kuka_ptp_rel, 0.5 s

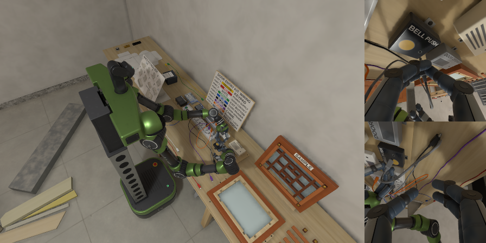R joints 44 17 109 71 -108 165, 463 -368 151, -2 64 -76, -93 -30 -23, 22, tips 0 -20 145, 12 19 147, -12 19 147. L joints -33 41 58 50 -58 164, 574 -288 82, -33 -54 -77, 66 -72 22, 0, tips 0 8 145, 12 1 144, -12 -14 147. Torso joints 558. Base. Camera -102 -810 1360, 33 52 -79, 85 -53 0

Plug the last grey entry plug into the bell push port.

R: GRIP(22.5)
L: PTP_REL {A1 -0.13, A2 -1.48, A3 0.73, A4 1.48, A5 2.08, A6 -2.82}
